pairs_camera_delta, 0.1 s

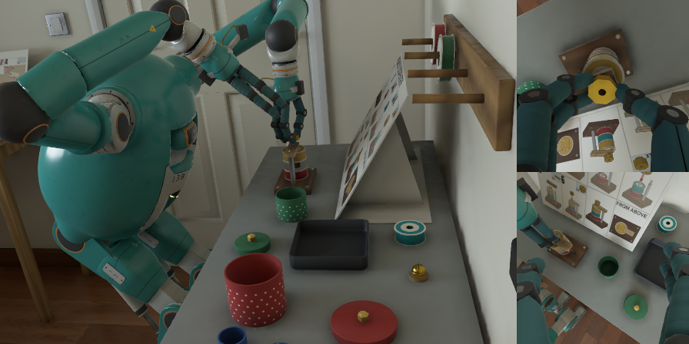R 7 -146 1029, 70 51 50, 37 35 -86, 126, tips 0 -75 146, 12 74 147, -12 74 147. L 82 -90 1255, 13 92 37, 59 -37 72, 20, tips 0 20 145, 12 -18 146, -12 -17 146. Base. Camera 1287, -12 -92 -38

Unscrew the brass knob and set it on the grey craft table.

R: position x=+0 y=+0 z=+0 | L: position x=+0 y=-3 z=-2 rotation rx=+0.0 ry=+0.2 rz=+0.2 grip=-15 thumb thumb_x=+0 thumb_y=-21 thumb_z=-9 index index_x=+0 index_y=+16 index_z=-6 middle middle_x=+0 middle_y=+15 middle_z=-5 | base forward=+0 left=+0 turn_left=+0.0
